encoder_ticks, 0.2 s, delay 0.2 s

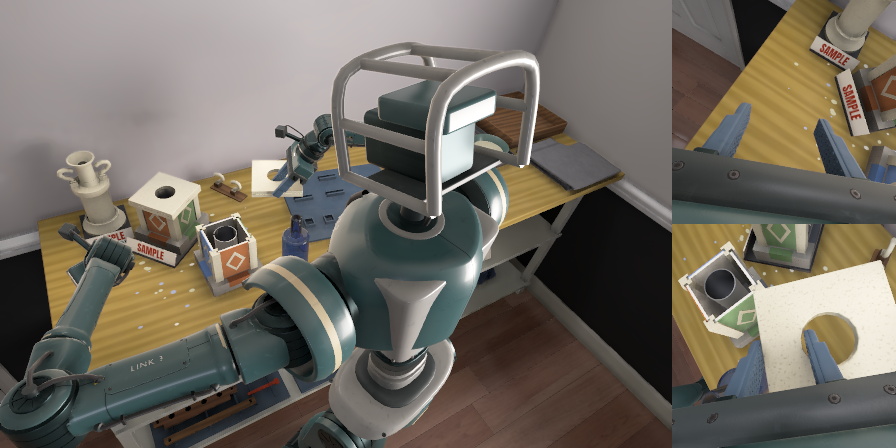R joints 67 49 -68 114 -107 65 9, 486 -105 210, 34 46 -82, 80 -60 0, 44. L joints 76 72 -88 112 -131 55 57, 534 354 181, 64 5 -76, 8 -100 0, 70. Torso joints 487. Base. Camera -214 457 968, 47 -54 -70, -70 -71 9
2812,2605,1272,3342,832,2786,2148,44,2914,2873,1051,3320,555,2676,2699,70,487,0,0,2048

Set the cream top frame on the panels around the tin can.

2839,2472,1260,3261,909,2808,1983,34,2914,2873,1051,3320,555,2675,2699,70,487,0,0,2048
